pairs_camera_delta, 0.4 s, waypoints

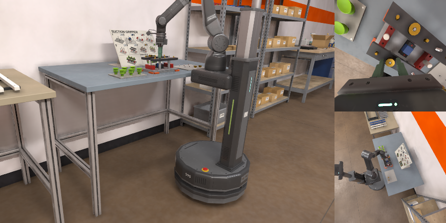R -49 -382 1666, -5 94 33, 14 -32 94, 33. Base. Camera 1153, 5 -94 -33

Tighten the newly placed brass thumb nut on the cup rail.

position x=+0 y=+0 z=+0 rotation rx=+0.0 ry=+0.1 rz=-0.1 grip=-33 | base forward=+0 left=+0 turn_left=+0.0
